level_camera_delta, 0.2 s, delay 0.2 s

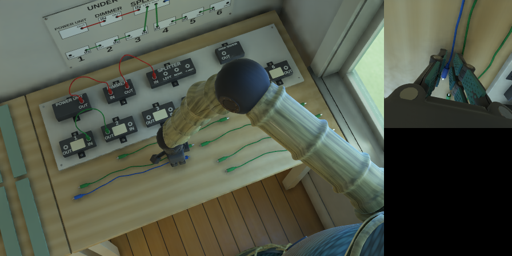R -47 1546 468, 6 100 1, -26 0 97, 17. Camera 1571, 0 94 35, 100 0 0

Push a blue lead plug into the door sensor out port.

R500506500500500500484
